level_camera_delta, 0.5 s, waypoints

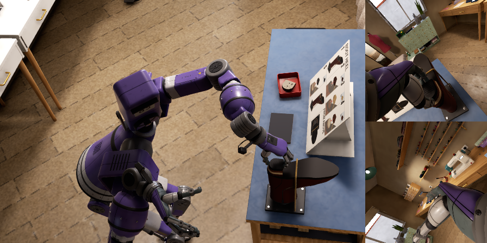R -166 1158 630, 99 -7 -13, -12 11 -99, 96, tips 15 -12 123, 21 106 124, 4 106 125, -13 107 122. L 86 1451 950, 0 100 0, -98 0 21, 44, tips 15 -17 124, 24 -75 125, 7 -76 125, -10 -41 58. Base. Camera 1711, -13 77 63, 99 17 0

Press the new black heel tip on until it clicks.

R499500500 L500497500500500500504t500501500i500497501m500498500r500500500 B500500500
